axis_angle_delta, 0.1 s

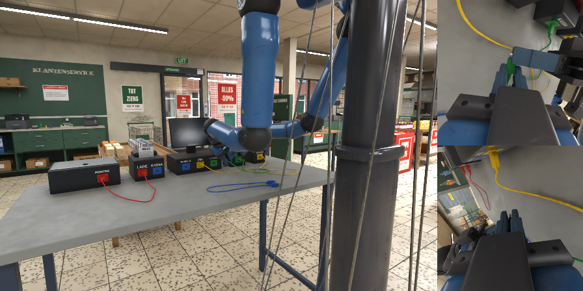R 522 65 81, -1 82 -57, 0 -57 -82, 9. L 488 75 78, 34 -53 -78, 1 -82 57, 16. Base. Camera -466 649 320, 87 -48 -15, -48 -87 -1

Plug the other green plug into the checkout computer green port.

right position: 0.0 0.0 0.0; gripper: 2.8
left position: 0.0 0.0 0.0; gripper: 0.0
base: 0.0 0.0 0.0
